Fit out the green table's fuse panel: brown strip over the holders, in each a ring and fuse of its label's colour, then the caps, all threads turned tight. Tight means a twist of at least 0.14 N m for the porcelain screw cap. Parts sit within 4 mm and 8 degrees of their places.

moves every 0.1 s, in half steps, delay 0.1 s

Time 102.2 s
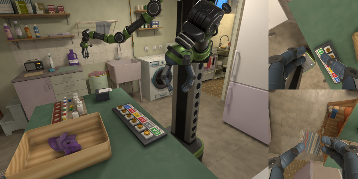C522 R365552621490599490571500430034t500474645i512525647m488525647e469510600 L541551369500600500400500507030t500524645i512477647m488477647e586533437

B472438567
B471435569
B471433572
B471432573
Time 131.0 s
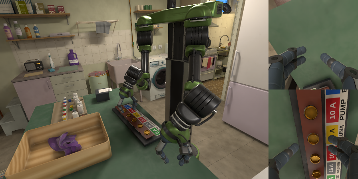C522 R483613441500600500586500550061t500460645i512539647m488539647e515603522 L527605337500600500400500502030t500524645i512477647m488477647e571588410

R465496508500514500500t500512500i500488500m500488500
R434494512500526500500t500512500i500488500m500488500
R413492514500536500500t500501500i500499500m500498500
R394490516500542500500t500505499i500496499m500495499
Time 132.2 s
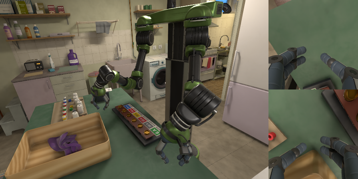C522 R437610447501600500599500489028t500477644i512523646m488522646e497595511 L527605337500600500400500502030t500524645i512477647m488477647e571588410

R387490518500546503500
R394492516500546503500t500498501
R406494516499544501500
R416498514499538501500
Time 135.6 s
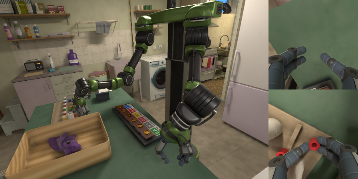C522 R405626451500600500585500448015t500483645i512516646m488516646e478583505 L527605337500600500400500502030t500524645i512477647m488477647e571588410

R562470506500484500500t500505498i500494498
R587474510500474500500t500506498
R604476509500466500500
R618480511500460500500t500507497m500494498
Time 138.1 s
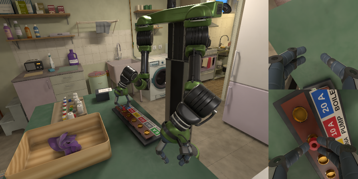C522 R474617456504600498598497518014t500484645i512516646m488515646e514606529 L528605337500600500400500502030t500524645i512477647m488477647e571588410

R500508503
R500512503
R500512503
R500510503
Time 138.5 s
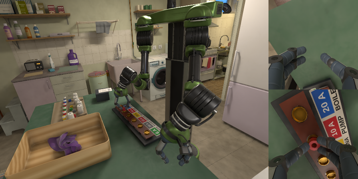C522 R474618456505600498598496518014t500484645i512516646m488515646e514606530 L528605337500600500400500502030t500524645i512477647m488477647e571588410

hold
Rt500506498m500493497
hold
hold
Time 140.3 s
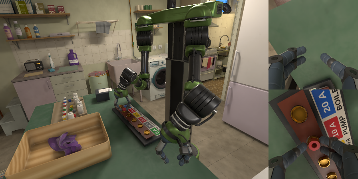C522 R474619456505600498598496518027t500477645i512522647m488521646e514606531 L527605337500600500400500502030t500524645i512477647m488477647e571588410

hold
R497484503
R486468506t500499500i500502500m500502500
R457454511
R423454518501496501500
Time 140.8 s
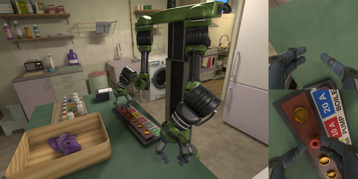C522 R473617456505600498598496518029t500477645i512523647m488522646e514606530 L528605337500600500400500502030t500524645i512477647m488477647e571588410

R390464524500494503500t500499500
R372476528502492504500
R364486532502492504500
R361490532502492504500
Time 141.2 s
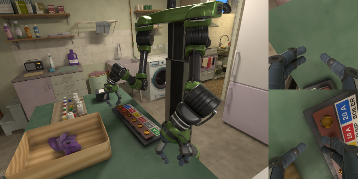C522 R455611460504600499598497521031t500476645i512524647m488523646e507604526 L527605337500600500400500502030t500524645i512477647m488477647e571588410

R367492532502494504500
R375492528500496506500
R398494525500502506500
R419496520500512503500
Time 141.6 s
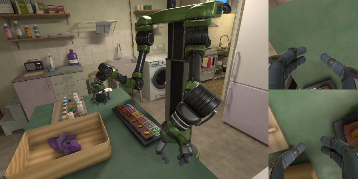C522 R433610464502600500597498525031t500475645i512524647m488523646e498601524 L527605337500600500400500502030t500524645i512477647m488477647e571588410

R438496516500526503500
R445496515500538503500
R450496513501544501500
R450496513500548500500
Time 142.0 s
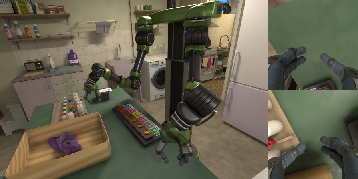C522 R421609467501600500600499510031t500475645i512524647m488523646e491598522 L528605337500600500400500502030t500524645i512477647m488477647e571588410

R450496513500548500500
R450496513500548500500
R450496513501548501500
R450496513501548501500
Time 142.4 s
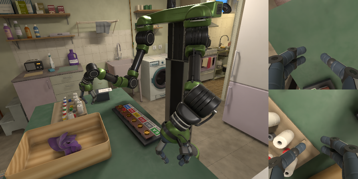C522 R413609468501600500598499481031t500475645i512524647m488523646e486594518 L527605337500600500400500502030t500524645i512477647m488477647e571588410

R450496513501548501500
R450498513500548500500
R450496513500548500500
R450496513500548500500
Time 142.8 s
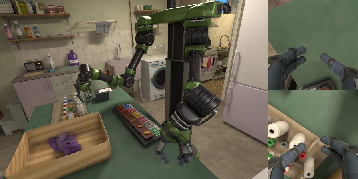C522 R404609470501600500589499455031t500475645i512524647m488523646e479589515 L527605337500600500400500502030t500524645i512477647m488477647e571588410

R450496513500548500500
R451496514501548501500
R455498513500548500500
R457498511501548501500
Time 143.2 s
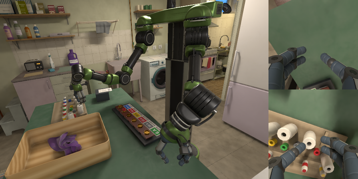C522 R395608472501600500573499432031t500475645i512524647m488523646e472582512 L527605337500600500400500502030t500524645i512477647m488477647e571588410

R459498511500548500500
R462498511500548500500
R465498511499548501500
R466500510500548500500
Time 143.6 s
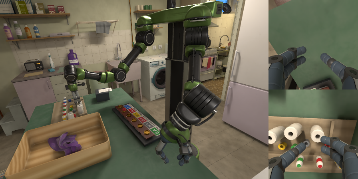C522 R388608473501600500551499414031t500475645i512524647m488523646e465575509 L527605337500600500400500502030t500524645i512477647m488477647e571588410

R465502511500542500500
R464506510500532500500
R466514510
R471518508500508500500
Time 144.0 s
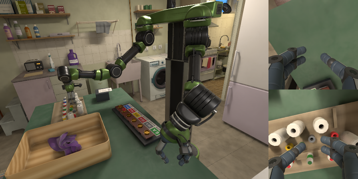C522 R382609475501600500530499404031t500475645i512524647m488523646e458566508 L527605337500600500400500502030t500524645i512477647m488477647e571588410

R482516508
hold
hold
R500498503499500501500
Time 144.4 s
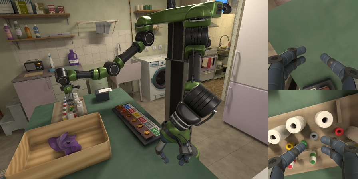C522 R379612475501600500528500404031t500475645i512524647m488523646e455561507 L527605337500600500400500502030t500524645i512477647m488477647e571588410

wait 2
R501516501
R503534500500500503500
R503556500
R503566500t500503500i500496500m500497500
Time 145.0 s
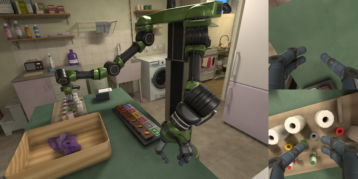C522 R379614475501600500527499404031t500475645i512524647m488523646e455562507 L527605337500600500400500502030t500524645i512477647m488477647e571588410

R503562503i500498500m500498500
R503548503i500497500m500497500
R502526504t500502500i500498500
Rt500505499i500495499m500496499
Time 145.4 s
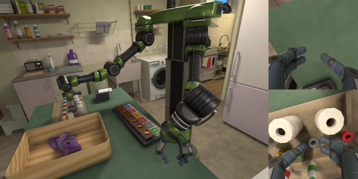C522 R379625475500600500527500404026t500478645i512521647m488521646e455562507 L527605337500600500400500502030t500524645i512477647m488477647e571588410

Rt500501500i500498500m500499500
R503498503t500503500i500496500m500497500
Rt500503501i500496501m500497501
Ri500495500m500496500
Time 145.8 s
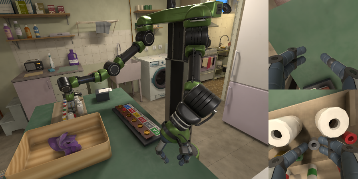C522 R379626475500600500527500404021t500481645i512518646m488519646e455561507 L527605337500600500400500502030t500524645i512477647m488477647e571588410

Rt500499500i500500499m500496500
Rt500502499i500498499m500499500
Rt500506498i500495498m500498499
Rt500510497i500492498m500496498
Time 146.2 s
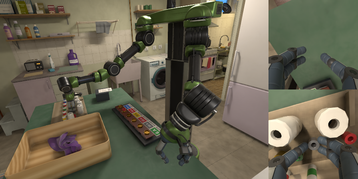C522 R379626475500600500527500404019t500481646i512517647m488516647e455561507 L527605337500600500400500502030t500524645i512477647m488477647e571588410

Rt500511497i500491498m500494498
R502496504500498500500t500509497
R502482504500494500500i500491497m500494498
R502462504500490500500t500507497
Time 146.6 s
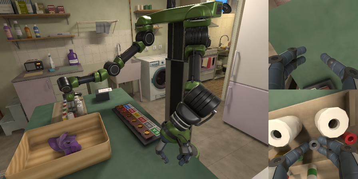C522 R379626475500600500528500404016t500484645i512517647m488516646e455561507 L527605337500600500400500502030t500524645i512477647m488477647e571588410

R503432503500482500500t500505498i500492498m500496499
R506410503500474500500
R514396497500468500500t500506498i500493498
R522398494500466500500t500507498
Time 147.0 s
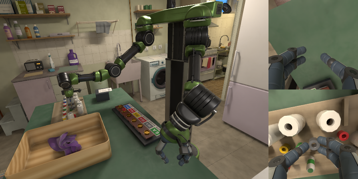C522 R379617475500600500536500407016t500483645i512517647m488516646e457565508 L527605337500600500400500502030t500524645i512477647m488477647e571588410

R534420488500466500500t500508497i500492497m500495498
R539444484500466500500t500509497i500491497m500494498
R542468482500462500500
R543478480500458500500
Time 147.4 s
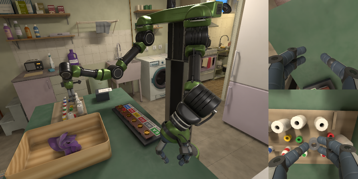C522 R383603473500600500554500416016t500483645i512516647m488516646e461569508 L528605337500600500400500502030t500524645i512477647m488477647e571588410

R546486480500456500500t500507498i500492497m500495499
R552490477500454500500t500506498i500493497m500496499
R557492474500454500500
R560496471500454500500
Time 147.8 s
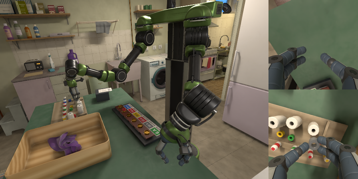C522 R391600469499600500573500432016t500483645i512516647m488515647e467576508 L527605337500600500400500502030t500524645i512477647m488477647e571588410

R564498469500454500500i500493498
R565500468500454500500
R568502468500454500500
R568502468500454500500
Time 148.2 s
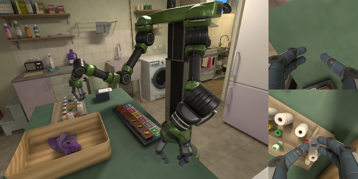C522 R401599463499600500589500454016t500483645i512517647m488516647e474582508 L527605337500600500400500502030t500524645i512477647m488477647e571588410

R568502468500454500500
R565500468500454500500
R565500468500454500500
R565500468499454499500
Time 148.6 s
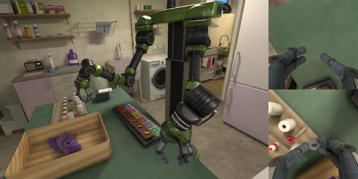C522 R413600457499600500598501480016t500483645i512517647m488516647e481587509 L528605337500600500400500502030t500524645i512477647m488477647e571588410

R567500469499454499500
R568500468499454499500
R568500468500454500500
R568500468500454500500
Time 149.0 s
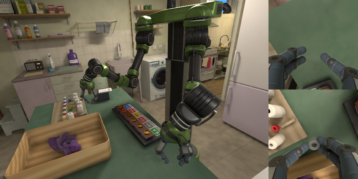C522 R424600452499600500600501507016t500483645i512517647m488516647e487591510 L528605337500600500400500502030t500524645i512477647m488477647e571588410

R565502468500452500500
R565500468500456500500
R572502466500470500500
R579500462499488499500
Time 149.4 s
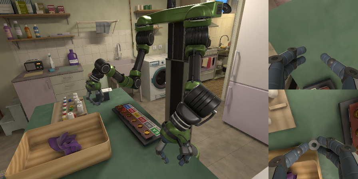C522 R435600445499600500594501534016t500483645i512517647m488516647e493593510 L528605337500600500400500502030t500524645i512477647m488477647e571588410

R595500454499506499500
R607500447499518499500
R617502442499526499500
R622502439500530500500
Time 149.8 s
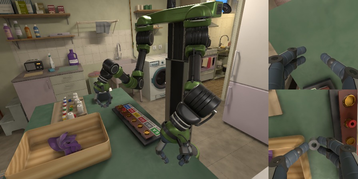C522 R450601438500600500593501536016t500483645i512517647m488516647e499594508 L527605337500600500400500502030t500524645i512477647m488477647e571588410

R622502439500530500500
R622500439500530500500
R622502439499530499500
R622504439499532499500
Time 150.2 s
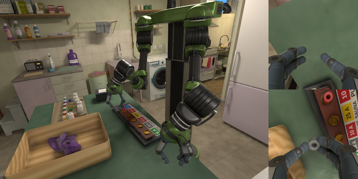C522 R471601427499600500598501519016t500483645i512517647m488516647e508592501 L528605337500600500400500502030t500524645i512477647m488477647e571588410

R620514439499534499500
R613528444500532500500
R592552454501514499500
R568568468501492499500
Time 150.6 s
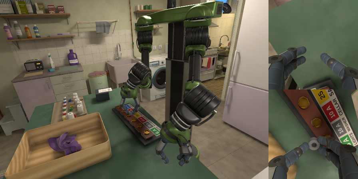C522 R491603416499600499600501500016t500483645i512517647m488516647e517587493 L528605337500600500400500502030t500524645i512477647m488477647e571588410

R538568483499482499500
R518556495499482499500t500507498i500492497m500495498
R504534501t500508498i500491497m500494498
Rt500506498i500493497m500496498
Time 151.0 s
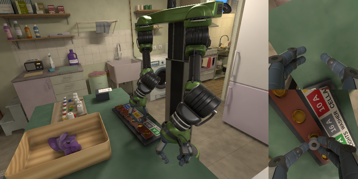C522 R500614412500600500600500505016t500483645i512517647m488515647e521588494 L528605337500600500400500502030t500524645i512477647m488477647e571588410

Ri500493498
hold
hold
hold
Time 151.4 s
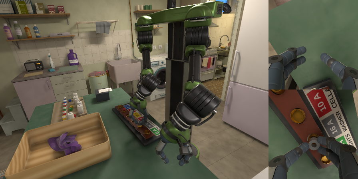C522 R500617411500600500600500507016t500483645i512517647m488515646e521589495 L528606337500600500400500502030t500524645i512477647m488477647e571588410

hold
hold
hold
R502498504
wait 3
R499500501503500500500
R499502499506498500500
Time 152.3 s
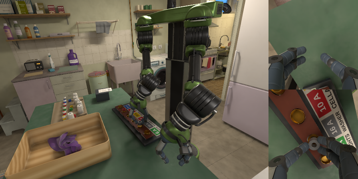C522 R500616412500600500600500507016t500483645i512517647m488515646e521589495 L528605337500600500400500502030t500524645i512477647m488477647e571588410

R499506499
R500508500
R500512503
R500512503
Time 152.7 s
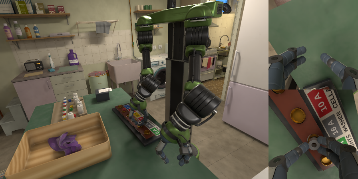C522 R500618411500600502600500508016t500483645i512517647m488515646e520588494 L527606337500600500400500502030t500524645i512477647m488477647e571588410

R500510503
hold
hold
hold
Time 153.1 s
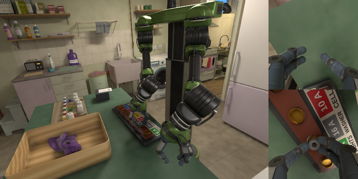C522 R500619411500600502600500508016t500483645i512517647m488516646e520588494 L528605337500600500400500502030t500524645i512477647m488477647e571588410

Rt500504499i500494498m500497499
Rt500501500i500498500m500499500
Rt500499500i500501500m500501500
Rt500498500i500502500m500502500
Rt500497500i500503500m500504500
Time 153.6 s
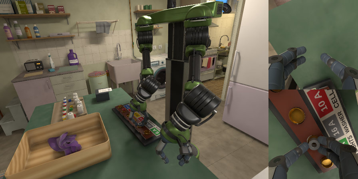C522 R500620411500600502600500508018t500482646i512517647m488516646e520588494 L528605337500600500400500502030t500524645i512477647m488477647e571588410

Rt500496500i500504500m500504500
hold
hold
Ri500501499m500501500
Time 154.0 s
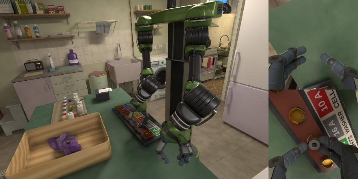C522 R500620411500600502600500508026t500478646i512522647m488520646e520588494 L527605337500600500400500502030t500524645i512477647m488477647e571588410

Rm500501500
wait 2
R500482503
R499464504
R483438509
R462422517t500499500m500501500
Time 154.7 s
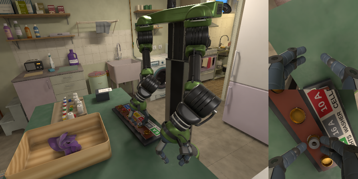C522 R500617411500600502600500508027t500477646i512522646m488522646e520588494 L527605337500600500400500502030t500524645i512477647m488477647e571588410

R427426528500498500500
R401440539500494500500
R381460545500492500500
R374476550500492500500
